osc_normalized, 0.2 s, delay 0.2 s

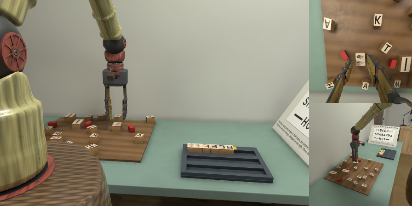R 667 -197 75, 0 0 -100, 18 98 0, 44. Base. Camera -392 -195 386, 96 -14 -25, -14 -99 0

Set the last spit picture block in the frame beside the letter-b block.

[0.001, 0.001, -0.089, 0.000, 0.000, 0.000, 0.33, 0.000, 0.000, 0.000]
